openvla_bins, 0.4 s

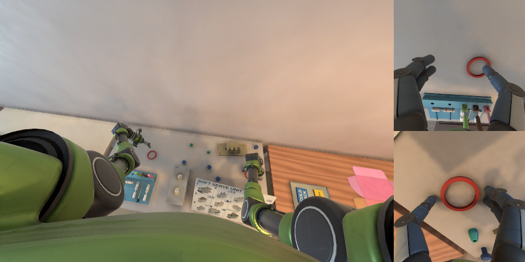R 402 325 983, 0 51 86, -78 -54 32, 90, tips 0 -54 146, 12 53 146, -12 53 146. L -424 116 1030, 0 51 86, 99 14 -8, 90, tips 0 54 145, 12 -53 147, -12 -53 147. Base. Camera 1022, 0 -51 -86

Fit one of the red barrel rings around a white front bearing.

127 127 128 128 128 128 109 128 139 128 128 121 128 128 120 128 128 128 128 128 128 128 182 128 128 128 128 128 128 128 128 128 128 128 128
